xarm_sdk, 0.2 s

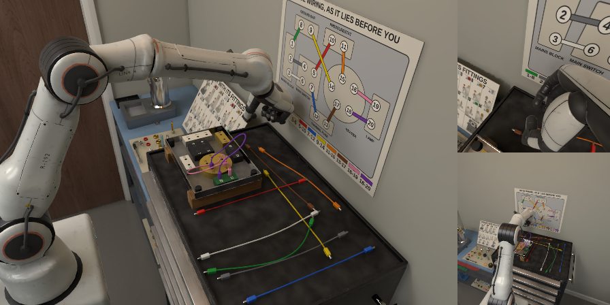R 739 212 126, -13 38 -92, 99 15 -7, 9, tips 24 45 155, 25 89 157, 9 62 105, -14 57 93, -30 56 85. Base. Camera 238 -651 740, 34 72 -60, 91 -42 0
arm.set_servo_cartesian([739.2, 211.6, 125.8, -175.6, -23.2, 97.2])
arm.set_gripper_position(57)
arm.move_thumb(24.5, 44.9, 154.8)
arm.move_index(25.3, 89.0, 156.5)
arm.move_middle(8.7, 61.8, 105.4)
arm.move_ring(-13.8, 57.3, 93.4)
arm.move_little(-30.4, 55.6, 84.6)
base.move(0.0, 0.0, 0.0)

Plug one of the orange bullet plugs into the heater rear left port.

arm.set_servo_cartesian([719.4, 196.3, 139.0, -174.8, -24.9, 103.9])
arm.set_gripper_position(58)
arm.move_thumb(24.6, 45.0, 154.8)
arm.move_index(25.2, 88.6, 156.5)
arm.move_middle(8.4, 61.4, 105.1)
arm.move_ring(-13.8, 57.0, 93.2)
arm.move_little(-30.1, 55.8, 84.6)
base.move(0.1, 0.0, 0.0)
